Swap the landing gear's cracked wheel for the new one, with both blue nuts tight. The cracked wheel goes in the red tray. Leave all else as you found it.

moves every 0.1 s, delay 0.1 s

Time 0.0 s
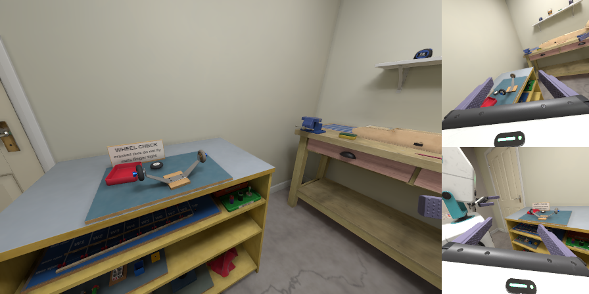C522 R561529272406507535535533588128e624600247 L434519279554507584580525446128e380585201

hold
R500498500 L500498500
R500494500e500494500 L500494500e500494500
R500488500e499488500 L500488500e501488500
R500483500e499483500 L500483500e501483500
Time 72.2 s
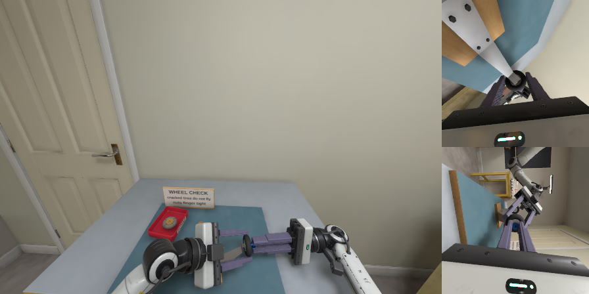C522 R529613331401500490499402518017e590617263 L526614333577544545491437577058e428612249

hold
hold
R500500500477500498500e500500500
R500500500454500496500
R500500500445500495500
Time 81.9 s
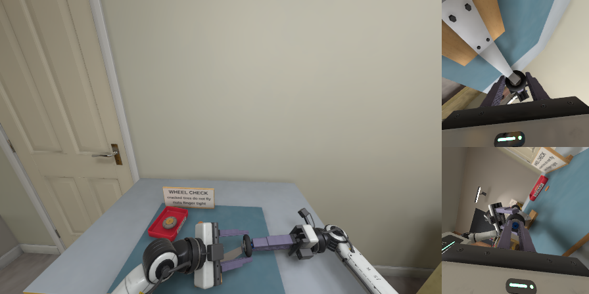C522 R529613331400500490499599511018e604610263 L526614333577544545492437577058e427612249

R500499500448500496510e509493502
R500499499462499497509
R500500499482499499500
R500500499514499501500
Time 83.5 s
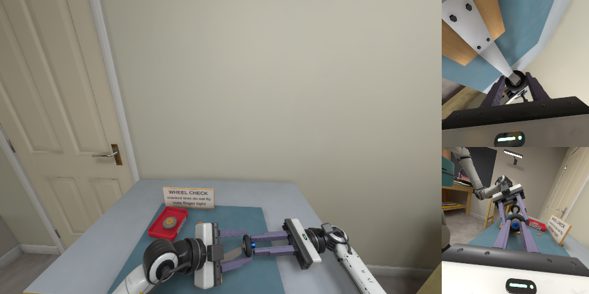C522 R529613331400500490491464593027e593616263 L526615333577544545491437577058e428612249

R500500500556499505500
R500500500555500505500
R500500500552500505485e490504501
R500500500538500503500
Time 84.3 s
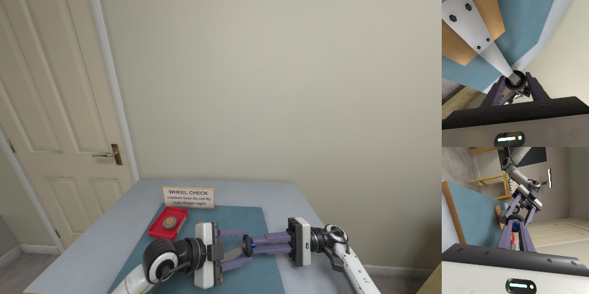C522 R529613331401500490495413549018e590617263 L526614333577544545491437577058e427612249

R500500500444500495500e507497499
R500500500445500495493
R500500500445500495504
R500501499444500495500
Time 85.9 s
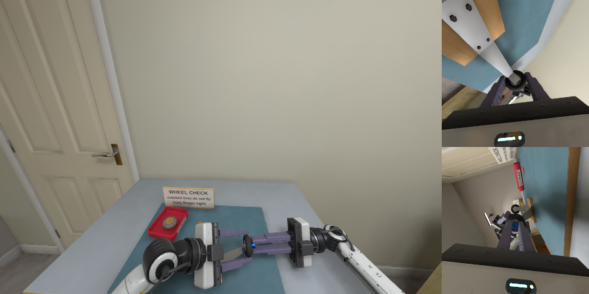C522 R528613331400500490504590458017e607608264 L526614332578544545492437577058e427612249

R500500499542499504500
R500500501554500505500
R500500500555500505500
R500500500555500505500e485509499
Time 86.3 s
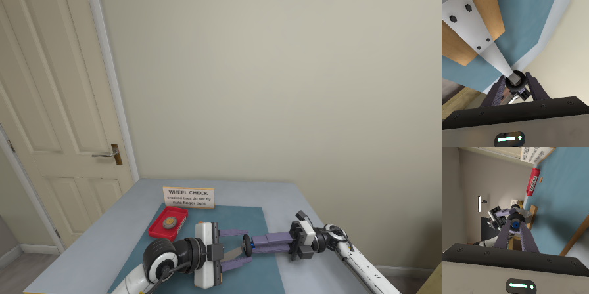C522 R529613331401500490497596527026e603611263 L526615333577544545491437577058e427612249

R500500500555500505500
R500500500556500505500
R500500500556499505500
R500500500555499505500
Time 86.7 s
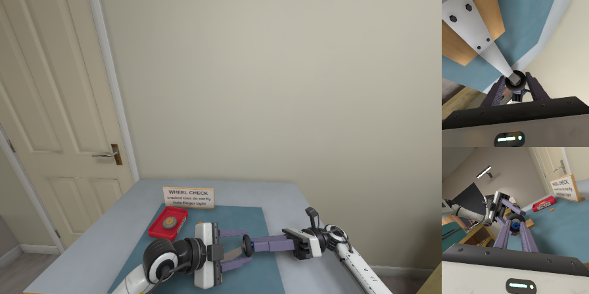C522 R529613331401500490491544589026e598614263 L526615333577544545491437577058e427612249

R500500500555500505500
R500500500556500505500e487506500
R500500500556500505500
R499500500555500505500
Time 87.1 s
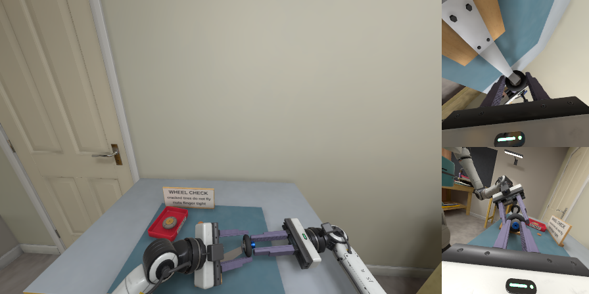C522 R529613331401500490491463593026e593616263 L526615333577544545491437577058e428612249

R500500500555500505500
R500500500556500505500
R500500500553500504486
R500500500538500503500e492502502
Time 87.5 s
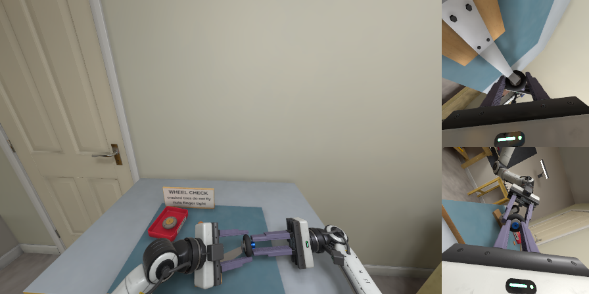C522 R529613331400500490496407536026e590617263 L526615333577544545491437577058e428612249

R500499500521499502500
R500500500508500500500
R500500500502500500500
hold
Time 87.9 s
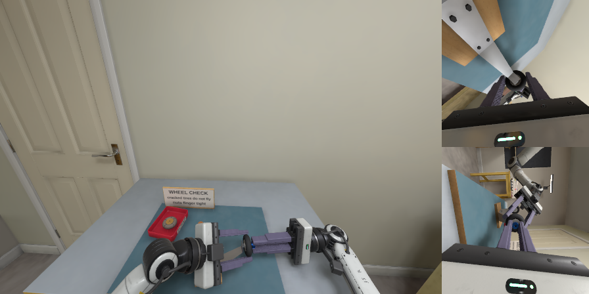C522 R529613331401500490498402518018e588618264 L526614333577544545491437577058e427612249

hold
hold
hold
R499500500477500498500
R499500500454500496500
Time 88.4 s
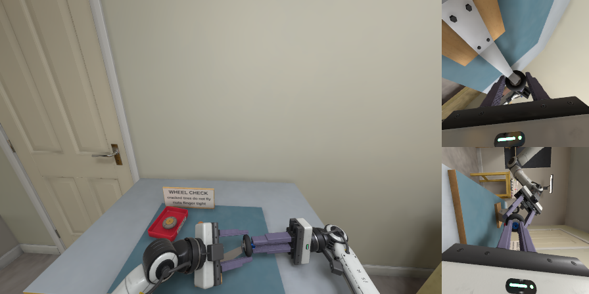C522 R529613331401500490497405531018e589617264 L526614333577544545491437577058e428612249

R500500499445500495500
R500500499444500495500e507498499
R500500500444500495500
R499500500445500495500
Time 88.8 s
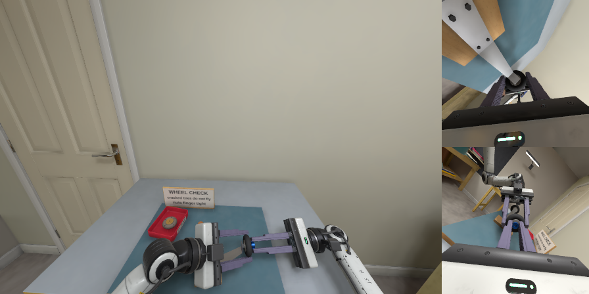C522 R528613331400500490491459591018e593616263 L526615333577544545491437577058e427612249

R500501499445499495500
R500501499444499495500
R499500499444500495500e508496500
R499500499445500495500
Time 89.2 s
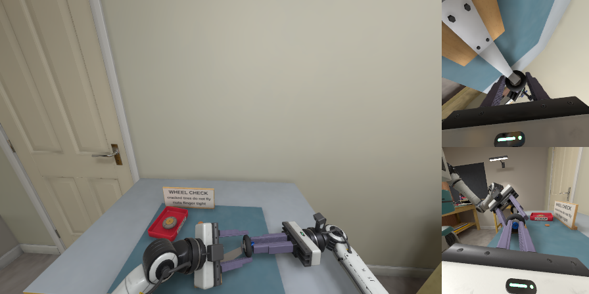C522 R528613331400500490491540591018e597614263 L526615332577545545492437577058e427612249

R499500499445500495500
R500500499444500495500
R500500499444499495500
R500500499445499495500e509494502
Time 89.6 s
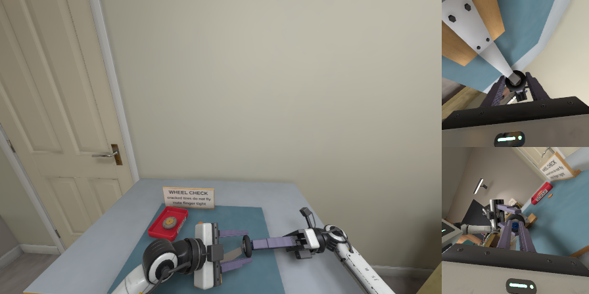C522 R528613331401500490497595532018e602611263 L526615332577545545492437577058e427612249

R500500499445500495500
R499499499447500496510
R499500499462500497508
R500500499483500498500
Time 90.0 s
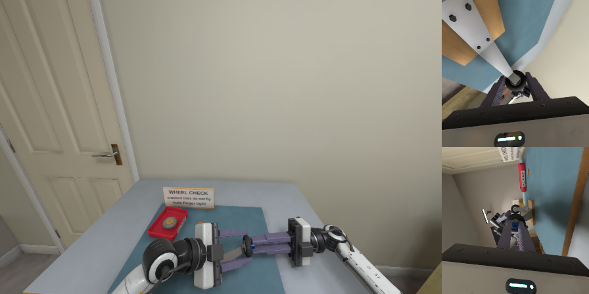C522 R528613331400500490504592461018e606609264 L525615332577545545492437577058e427612249

R500499499515500501500
R500500500542500503500
R500500501553500505500
R500500500555499505500e485509500
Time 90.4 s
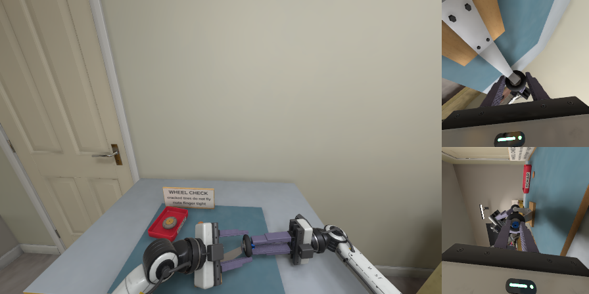C522 R528613331400500490500600506026e604611263 L526615333577544545491437577058e428612249

R500500500556499505500
R500500500556500505500
R500500500555500505500
R499500500555500504500
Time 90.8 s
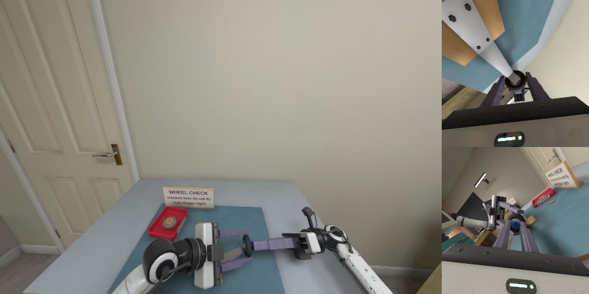C522 R528613331400500490492562578026e599614263 L526615333577544545491437577058e427612249

R500500500556500504500e487506500
R500500500556500505500
R500500500555499505500
R500500500555499504500
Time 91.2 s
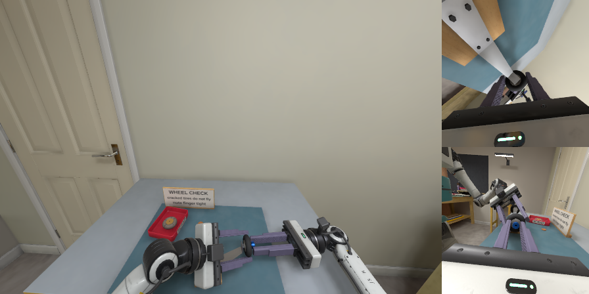C522 R528613331400500490490484598026e594616263 L526615333577544545491437577058e428612249

R500500500556500504500
R500500500556500505500
R500500500555499505500e489504502
R500500500552499504487
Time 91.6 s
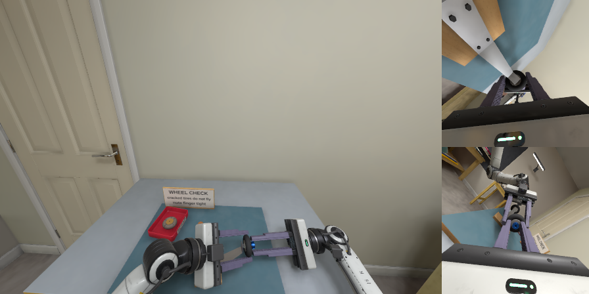C522 R528613331400500490495416554026e590617263 L526615333577544545491437577058e427612249

R499500500538500503500
R500500500518500501500
R500500500486500499500
R500500500458500497500
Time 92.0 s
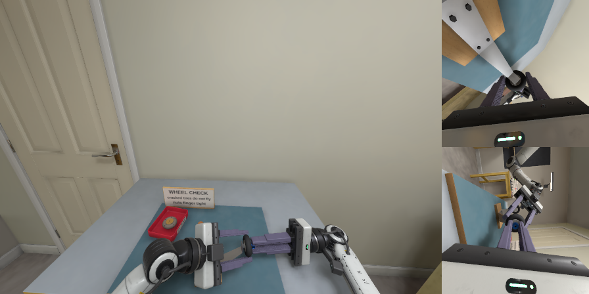C522 R528613331400500490497405531018e589617263 L526615333577544545491437577058e428612249

R500500500446500495500e506498500
R500500500445500495495
R500500500444500495500
R500500500444500495500
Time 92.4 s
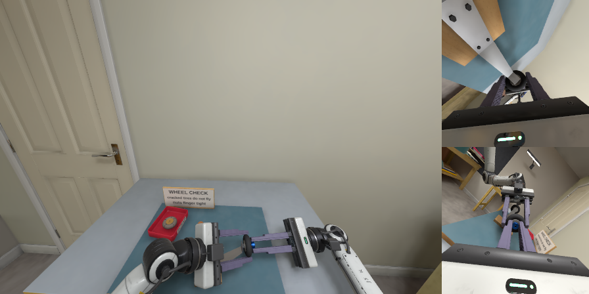C522 R528613331401500490491458590018e592616263 L526615333577545545492437577058e427612249

R500500499444501495500
R500501499444501495500e508497498
R500501499444500495500
R500500500444500496500
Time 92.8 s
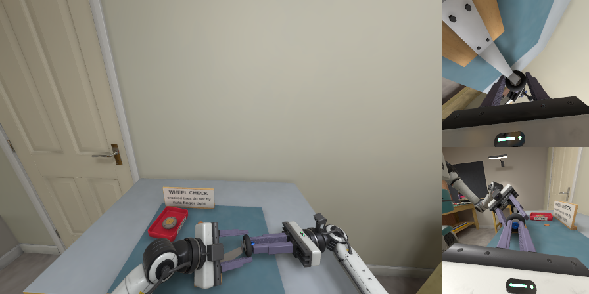C522 R528613331400501490491539592018e597615263 L526614333577544545491437577058e427612249

R500500500444500496500
R501500500444500495500
R500500500444500495500
R500500500447501495500e509495500
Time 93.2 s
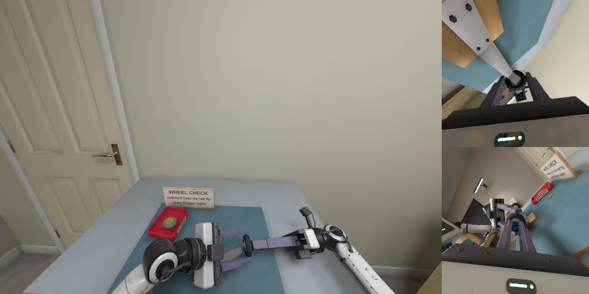C522 R528613331401500489497595532018e602612263 L526614333577544545491437577058e428612249

R500500501467501497500
R500500501488500499500
hold
R500500500499500500490
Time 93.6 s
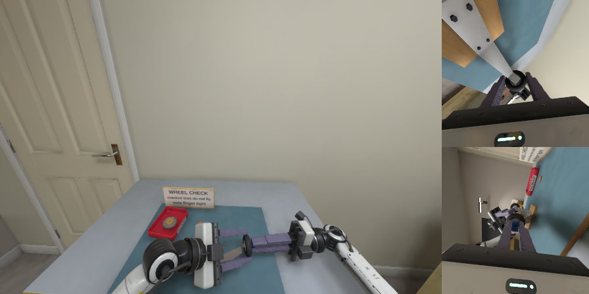C522 R528613331401500490500600504018e603611264 L526615333577544545491437577058e427612249

hold
hold
hold
R500500500498500500500
R500500500488500499500
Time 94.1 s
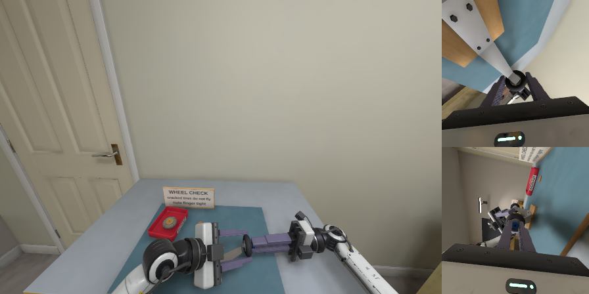C522 R528613331401500490500600503018e603611263 L526615333577544545491437577058e427612249

R500500500478500498500
R501500500483501498500
hold
hold
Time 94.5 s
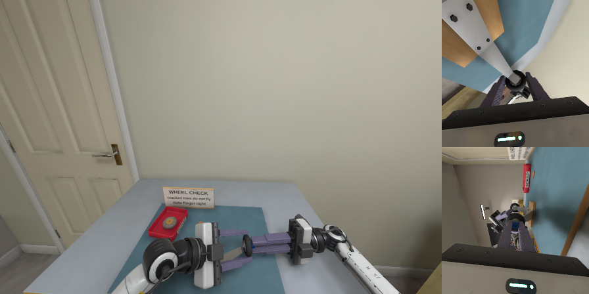C522 R528613331400500490502598482017e605610263 L526615333577544545492437577058e427612249

hold
R500500500499500500523 L500501500500500500523
hold
hold
hold
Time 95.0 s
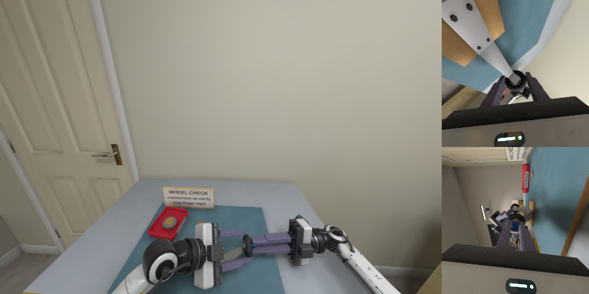C522 R528613331400500490502598482040e605610263 L526615333577544545492437577063e427612249

hold
hold
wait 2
R504500501 L497497498
R512500501 L491494495
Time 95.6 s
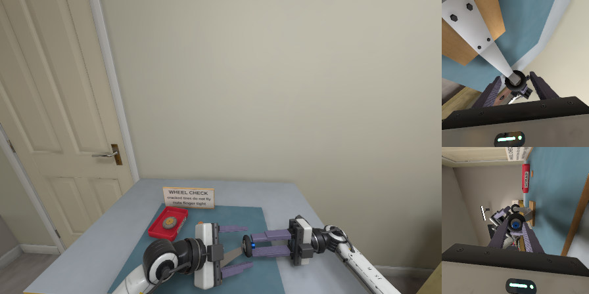C522 R528613331400500490502598481040e605610263 L526615332577544545492437577081e427612249

R519497502 L485492492
R523493502 L483489490
R524486502 L483484491e483494498
R522479502 L486478492
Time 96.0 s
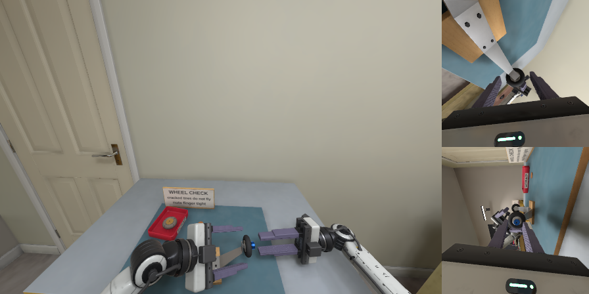C522 R537611332400500491502598481040e609607263 L519610329577544545491437577081e421611247

R518477502 L489473493
R514481501 L490470495
R508489500 L492472496
R503495500 L494478497
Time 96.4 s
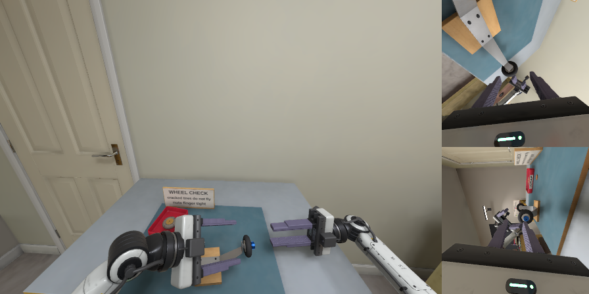C522 R544602333400500491502598481040e613604264 L514598326577544545491437577081e417607250

L497487498
L499495499
L500499500
hold
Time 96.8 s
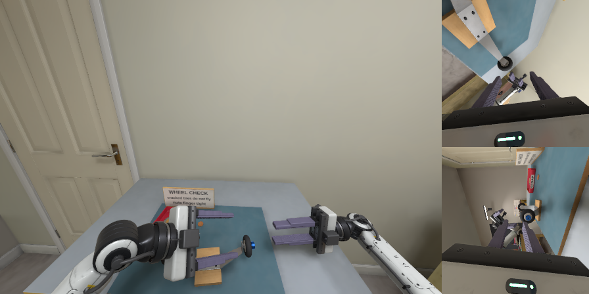C522 R544602333400500490502598481040e613604264 L513594325577544545491437577081e417606251

hold
hold
hold
hold
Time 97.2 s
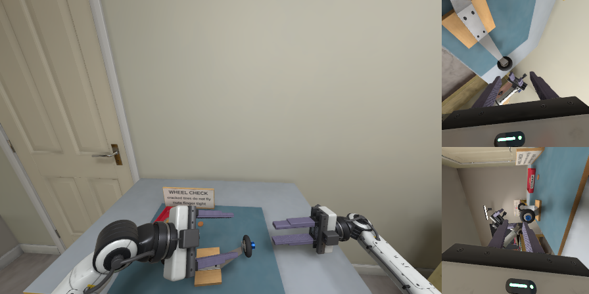C522 R544602333400500490502598481040e613604264 L513594325577544545491437577081e417606251

hold
hold
hold
hold
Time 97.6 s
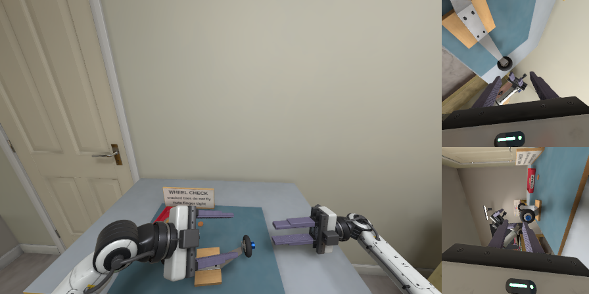C522 R544602333400500490502598481040e613604264 L513594325577544545491437577081e417606251

done
